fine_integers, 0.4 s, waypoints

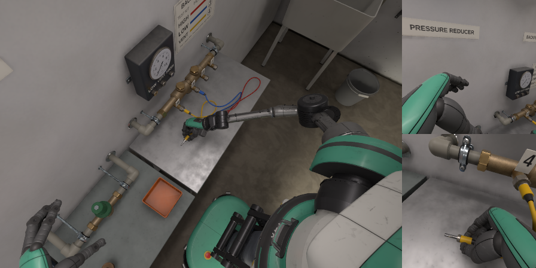R 496 -228 15, 3 40 -92, 99 -11 -1, 1, tips 16 35 124, 16 58 126, 7 44 71, -10 41 63, -22 39 57. L 458 224 488, 21 -73 -65, -91 9 -40, 96, tips 15 12 123, 21 -106 124, 4 -106 125, -13 -107 122, -28 -104 102. Base. Camera 273 119 990, 17 -37 -91, -83 -55 7
49635,-22761,1459,-21033,-18877,-4297,90,1592,3498,12425,1639,5780,12561,669,4397,7084,-974,4094,6283,-2157,3933,5679,45753,22383,48816,15761,-20798,11247,9600,1503,1196,12310,2112,-10564,12424,398,-10617,12530,-1256,-10691,12153,-2812,-10439,10221,0,0,0

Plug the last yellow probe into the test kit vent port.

49496,-22519,2243,-21011,-18872,-4304,19,1771,5735,11601,2034,3478,11555,670,4400,6560,-972,4098,5865,-2096,4015,5328,45795,22351,48815,15763,-20800,11243,9600,1501,1195,12310,2112,-10563,12425,398,-10616,12531,-1257,-10692,12153,-2813,-10438,10221,17,2,3
